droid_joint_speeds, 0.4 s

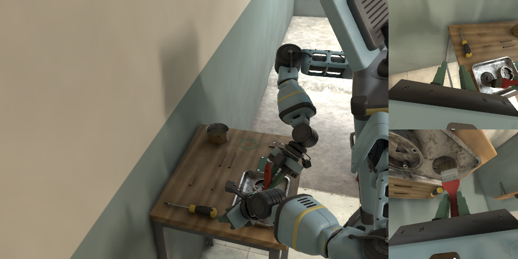R joints 110 -1 -117 117 -149 56 -83, 348 150 121, 46 54 -70, -76 65 0, 19. L joints 27 94 -28 128 -111 34 22, 438 368 179, 64 -30 -70, -42 -91 1, 30. Torso joints 496. Base. Camera 209 1133 1053, 30 -76 -57, -94 -33 -7

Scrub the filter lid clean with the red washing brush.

[0.01, 0.06, -0.02, -0.01, 0.00, -0.06, -0.04, 1.00, -0.01, 0.03, -0.01, 0.00, 0.01, -0.04, 0.00, 0.72, 0.000, 0.000, 0.000, 0.000]
